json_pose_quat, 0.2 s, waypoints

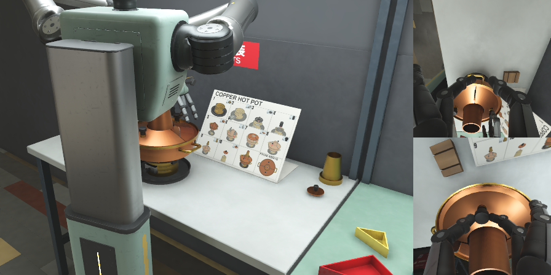R 449 55 225, 0 1 -100, -39 -92 -1, 22, tips 0 -21 144, 23 88 140, 0 19 145, -23 89 140. L 461 329 324, 1 0 -100, 96 -29 1, 21, tips 0 20 145, 23 -102 129, 0 -19 146, -23 -103 129. Base. Camera -834 -577 748, 85 33 -40, 37 -93 1
{"right": {"position": [0.449, 0.055, 0.225], "rotation": [0.004, -0.980, 0.201, 0.001], "gripper": 0.022, "thumb": [0.000, -0.021, 0.144], "index": [0.023, 0.088, 0.140], "middle": [0.000, 0.019, 0.145], "ring": [-0.023, 0.089, 0.140]}, "left": {"position": [0.461, 0.329, 0.324], "rotation": [0.004, 0.803, 0.595, 0.002], "gripper": 0.021, "thumb": [0.000, 0.020, 0.145], "index": [0.023, -0.102, 0.129], "middle": [0.000, -0.019, 0.146], "ring": [-0.023, -0.103, 0.129]}, "base": [0.000, 0.000, 0.000]}

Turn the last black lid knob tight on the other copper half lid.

{"right": {"position": [0.449, 0.054, 0.226], "rotation": [0.004, -0.925, 0.380, 0.000], "gripper": 0.008, "thumb": [0.000, -0.015, 0.142], "index": [0.023, 0.086, 0.141], "middle": [0.000, 0.010, 0.142], "ring": [-0.023, 0.088, 0.141]}, "left": {"gripper": 0.022}}
